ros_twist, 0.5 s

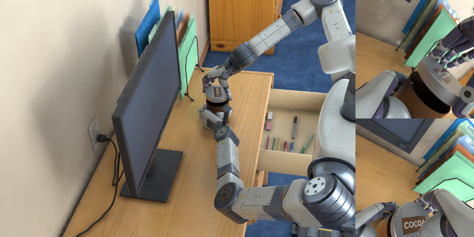R 545 -338 309, 0 0 -100, 98 -20 1, 91, tips 16 -6 125, 21 100 126, 4 99 125, -13 94 122, -27 92 108. L 545 -344 226, -3 -95 -31, -100 3 -1, 80, tips 16 0 124, 20 -95 125, 4 -95 125, -13 -95 122, -28 -92 108. Base. Camera 53 978 1429, 34 -67 -66, -92 -39 -8

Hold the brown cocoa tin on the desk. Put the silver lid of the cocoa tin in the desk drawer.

right_twist: {linear: {x: -0.021, y: -0.017, z: 0.025}, angular: {x: 0.00, y: 0.00, z: 0.00}}
right_gripper: {position: 0.076}
right_thumb: {thumb_x: -0.003, thumb_y: 0.000, thumb_z: -0.001}
right_index: {index_x: 0.000, index_y: 0.000, index_z: 0.000}
right_middle: {middle_x: 0.000, middle_y: 0.000, middle_z: 0.000}
right_ring: {ring_x: 0.000, ring_y: 0.000, ring_z: 0.000}
right_little: {little_x: 0.000, little_y: 0.000, little_z: 0.000}
left_twist: {linear: {x: 0.000, y: 0.000, z: 0.000}, angular: {x: 0.00, y: 0.00, z: 0.00}}
left_gripper: {position: 0.066}
left_thumb: {thumb_x: -0.003, thumb_y: 0.002, thumb_z: 0.000}
left_index: {index_x: 0.000, index_y: 0.000, index_z: 0.000}
left_middle: {middle_x: 0.001, middle_y: 0.002, middle_z: 0.000}
left_ring: {ring_x: 0.000, ring_y: 0.000, ring_z: 0.000}
left_little: {little_x: 0.000, little_y: 0.000, little_z: 0.000}
cmd_vel: {linear: {x: 0.000, y: 0.000}, angular: {z: 0.000}}
